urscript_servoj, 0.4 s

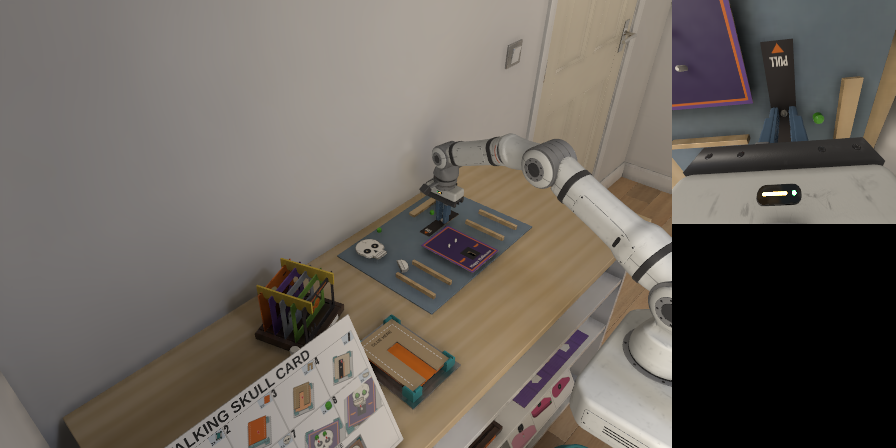R joints 14 66 51 0 63 76, 765 -176 21, 0 0 -100, 100 -1 0, 14. Torso joints 543. Base. Camera -34 1005 1049, 59 -54 -59, -70 -71 -5
servoj([0.2446, 1.1536, 0.8949, -0.0016, 1.0933, 1.3333])
rq_move(222)
set_torso([0.543])
set_base([0.000, 0.000, 0.0000])

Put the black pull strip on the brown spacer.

servoj([0.2446, 1.1503, 0.8942, -0.0016, 1.0981, 1.3333])
rq_move(255)
